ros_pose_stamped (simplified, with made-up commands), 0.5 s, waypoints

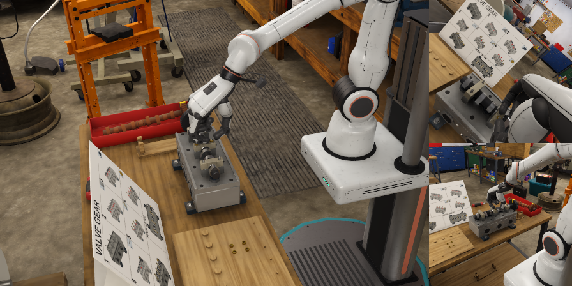R 515 -6 153, 0 -1 -100, 98 19 -1, 2, tips 25 49 154, 26 84 157, 9 62 105, -14 57 94, -30 56 85. Base. Camera 758 1172 958, -17 -81 -56, -97 24 -5
pose: {position: {x: 0.5155, y: -0.0061, z: 0.1527}, orientation: {x: 0.636, y: 0.772, z: -0.006, w: 0.002}}
gripper: {position: 0.0022}
thumb: {thumb_x: 0.0246, thumb_y: 0.0495, thumb_z: 0.1541}
index: {index_x: 0.0257, index_y: 0.0841, index_z: 0.1570}
middle: {middle_x: 0.0092, middle_y: 0.0619, middle_z: 0.1050}
ring: {ring_x: -0.0144, ring_y: 0.0575, ring_z: 0.0938}
little: {little_x: -0.0300, little_y: 0.0558, little_z: 0.0847}
base: {forward: 0.0000, left: 0.0000, turn_left: 0.000}

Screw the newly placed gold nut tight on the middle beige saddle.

pose: {position: {x: 0.5181, y: -0.0053, z: 0.1532}, orientation: {x: 0.412, y: 0.911, z: -0.003, w: -0.001}}
gripper: {position: 0.0011}
thumb: {thumb_x: 0.0247, thumb_y: 0.0495, thumb_z: 0.1541}
index: {index_x: 0.0252, index_y: 0.0837, index_z: 0.1569}
middle: {middle_x: 0.0091, middle_y: 0.0620, middle_z: 0.1053}
ring: {ring_x: -0.0144, ring_y: 0.0575, ring_z: 0.0937}
little: {little_x: -0.0298, little_y: 0.0555, little_z: 0.0842}
base: {forward: 0.0000, left: 0.0001, turn_left: 0.000}
